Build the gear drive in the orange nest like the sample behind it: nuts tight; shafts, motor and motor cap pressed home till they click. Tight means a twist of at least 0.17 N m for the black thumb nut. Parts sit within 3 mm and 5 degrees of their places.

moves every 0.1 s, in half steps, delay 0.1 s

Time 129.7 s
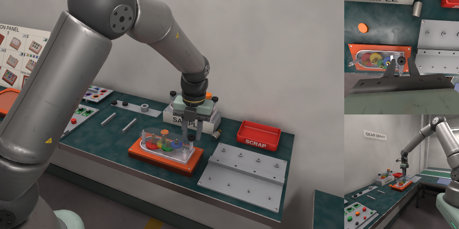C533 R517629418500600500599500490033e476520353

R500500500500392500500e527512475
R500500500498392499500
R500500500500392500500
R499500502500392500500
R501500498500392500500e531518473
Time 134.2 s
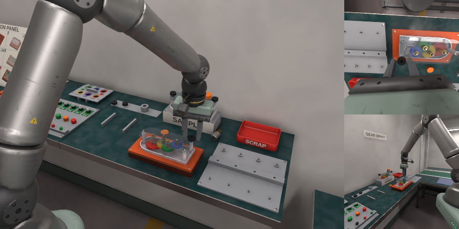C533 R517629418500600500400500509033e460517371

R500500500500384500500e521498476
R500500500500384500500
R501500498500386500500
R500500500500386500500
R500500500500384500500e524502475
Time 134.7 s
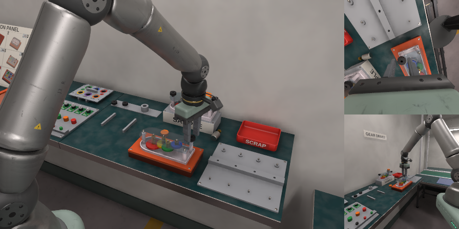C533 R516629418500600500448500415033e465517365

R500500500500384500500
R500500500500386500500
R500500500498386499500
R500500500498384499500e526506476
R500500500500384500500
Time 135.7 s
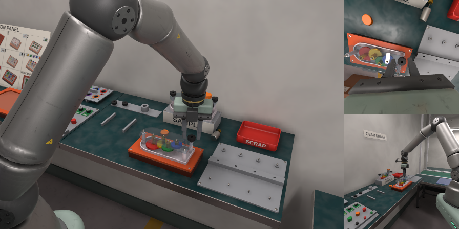C533 R516629418500600500599499511033e478521352

R502500501500386500500
R500500500500386500500
R500500500500384500500
R500502500500386500500e534522472
R500500500500394500500
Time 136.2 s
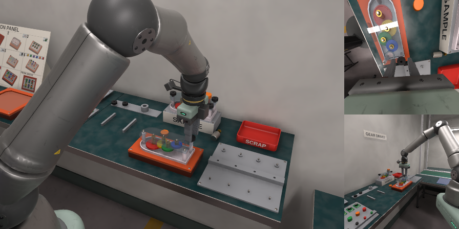C533 R516629418500600500534500594033e486525345

R500500500500412500467
R500500500500482500500
R500500500500556500500
R499500502500594500500e476484520
R500500500500606500500
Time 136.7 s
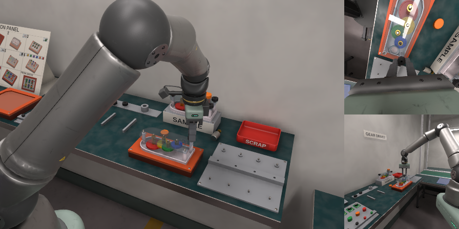C533 R517629418500600500517500599022e486525345

R500500500500608500500
R500500500500608500500
R500500500500608500500
R500500500500608500500e476490520
R500500500500608500500
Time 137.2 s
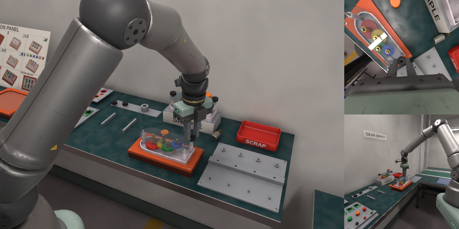C533 R516629418500600500594500535022e478521352

R500500500500608500500
R500502500500608500500
R500502500500608500500
R500502500500608500500e483494518
R500502500500608500500
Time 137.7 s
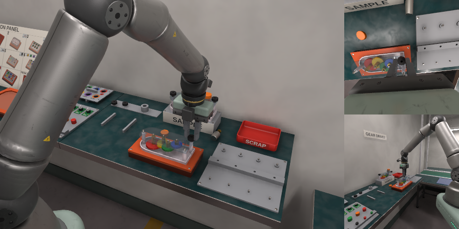C533 R516629418501600500577500437022e472518358

R500502500500608500500
R500502500502608501500
R500502500502608501500
R500502500500608500500
R500502500500608500500e484498516
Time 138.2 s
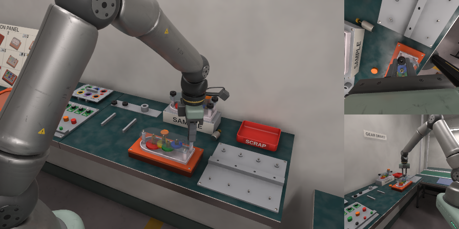C533 R516629418500600500484500401022e466517365

R500502500500606500500
R500502500500602500500
R499500502501592498500
R502500501501556498500
hold
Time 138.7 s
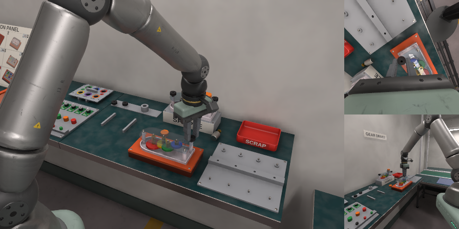C533 R516629418501600500413501451023e462517369

hold
R500500500500526500500
R500500500500548500500
R500500500500534500500
R500500500
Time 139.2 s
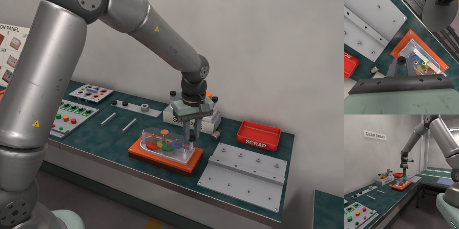C533 R516629418500600500404500473023e460517370

hold
R500500500500502500500
R500500500500502500510
hold
hold
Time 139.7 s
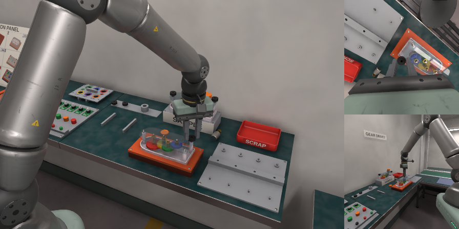C533 R517629418500600500403500475033e460517370

hold
R500498500
R500482500
R495468507500496500500
R470478537500480500500e489496498
R443494573500462500500
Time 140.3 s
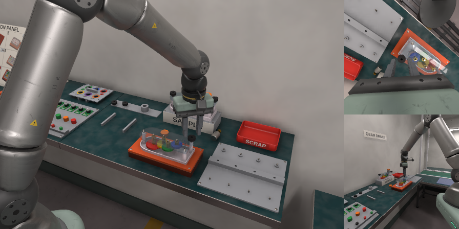C533 R515625419501600500404501472033e458516369

R429500590500454500500
R426500595500452500500
R426500595500450500500
R425500596500448500500
R423502595500450500500
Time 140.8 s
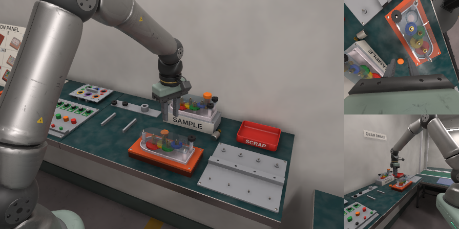C533 R496624445500600500426500433033e454520379

R424502594500450500500e496528545
R426500595500450500500
R426502595502450501500
R423506595502450501500
R426508595500450500500
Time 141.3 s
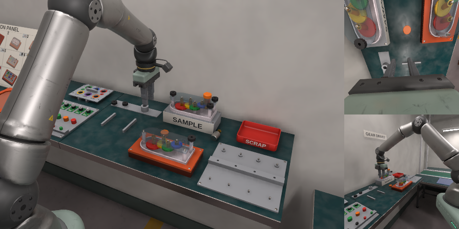C533 R474625471500600500467500406033e452530394

R426516595500450500500
R428526591500450500500
R431540586500450500500
R439556579502452501500
R457564556502460501500
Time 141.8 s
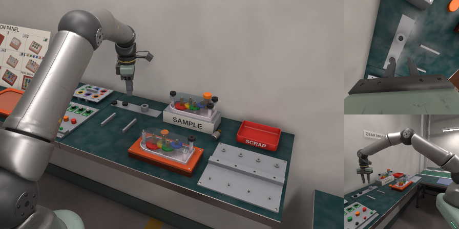C533 R454632497500600499515499401033e446551412

R478562529502470501500
R493538510503482499500
hold
R500498500500500500500
hold
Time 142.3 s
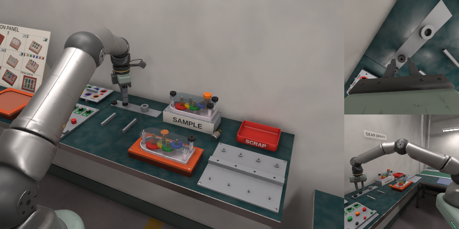C533 R450643502500600500534500406033e445558416

hold
R499514497e509506501
R499528497
R500526500
R499514502
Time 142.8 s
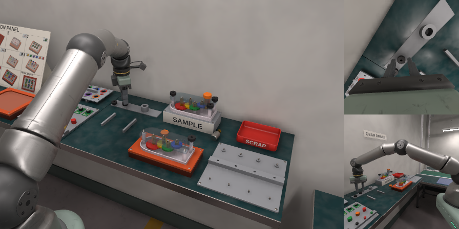C533 R450647502500600500534500406033e446560416

R500506500
hold
hold
R500500500500500500468
hold
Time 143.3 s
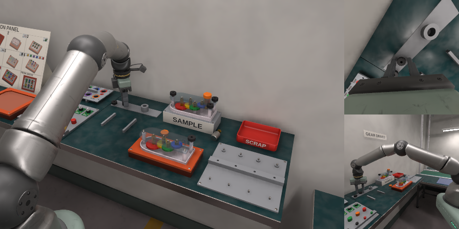C533 R450648502500600500534500406033e446561416

hold
hold
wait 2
R500492500
R501478498500494500500
R508448484500466500500
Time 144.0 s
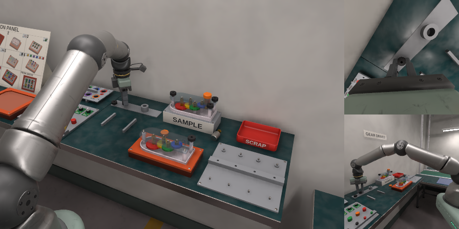C533 R450645502500600500535500406022e446559416

R521420466500434500500
R539418442500418500500
R550438423500414500500
R558456409499412502500
R559468402497412501500e559436417
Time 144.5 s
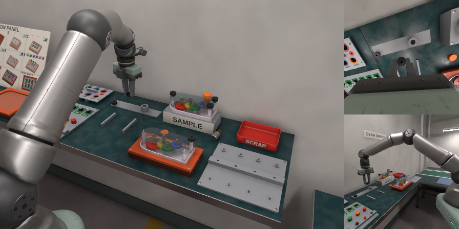C533 R461627485500600501590501456022e457538399

R562480402498412499500e556448417
R563486400500412500500e550454416
R563490400500412500500e546460418
R563494400498412499500e544468418
R563498400498412499500
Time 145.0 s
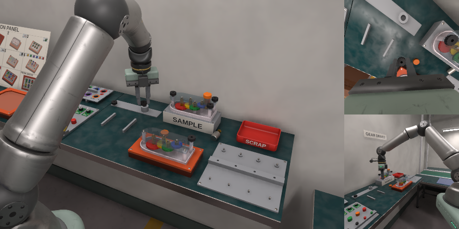C533 R478624457500600501592499538022e470526375

R563500400499412502500
R562500402499412502500
R563500400498412499500
R563500400500410500500
R563500400500410500500e530498409
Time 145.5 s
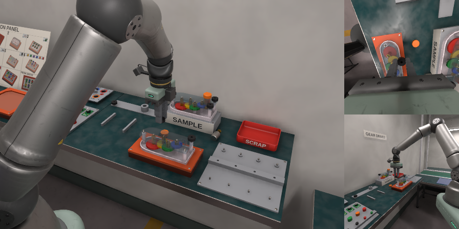C533 R496624429500600500532500595022e478521352

R563500400500412500500
R561502404500416500500
R550508423498430499500
R533514448498448499500
R517510475500472500500
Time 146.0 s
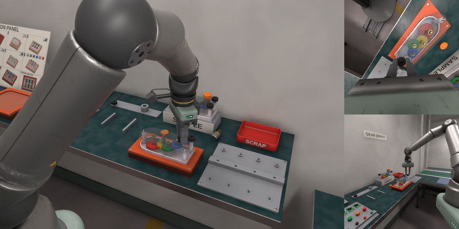C533 R510625406500600500462500593022e485523331

hold
R500502500
hold
R500500500
hold
R500502500
R500508500
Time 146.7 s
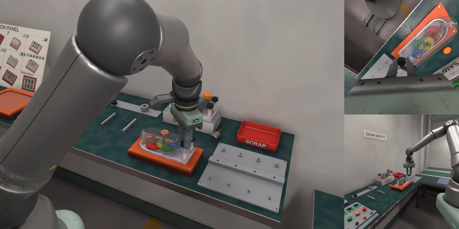C533 R511626405500600500459500591022e485523330

R500514500
R500516500
R500512500500522500500
R500506500500562500500e486488517
R500502500500592500500
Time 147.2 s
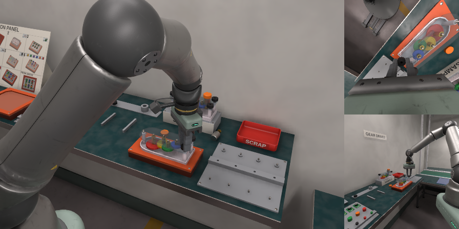C533 R511629405500600500472500596022e485523333

R500502500500606500500
R500502500500612500500
R500502500500614500500e471484529
R500502500500614500500
R500502500500612500500
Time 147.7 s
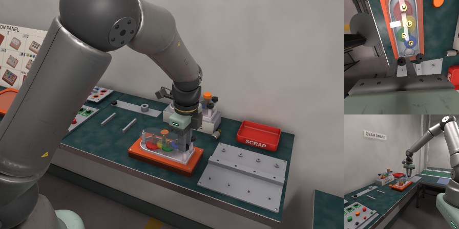C533 R511629405500600500569499572022e476517341

R500502500499612502500
R500502500500614500500
R500502500500614500500e481492521
R500502500500614500500
R500500500500614500500
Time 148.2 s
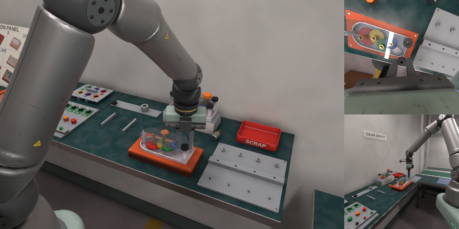C533 R511629405500600500596500472022e469514348

R500500500500612500500
R500500500500614500500
R500500500500614500500e486496517
R500500500500612500500
R500500500502612501500
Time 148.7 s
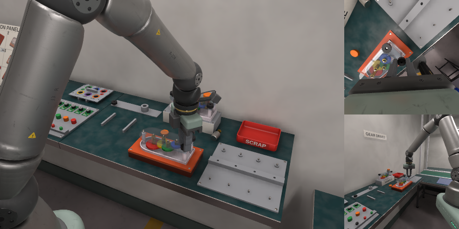C533 R511629405500600500520500402022e464513354

R500500500500614500500
R500500500500614500500
R500500500500614500500e487500513
R500500500500612500500
R500500500501608498500
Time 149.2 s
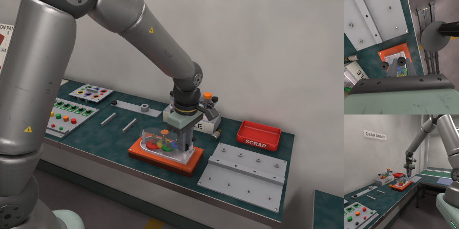C533 R511629405500600500422500438022e459512358

R500500500500602500500
R500500500500576500500
R500500500501536498500
hold
hold
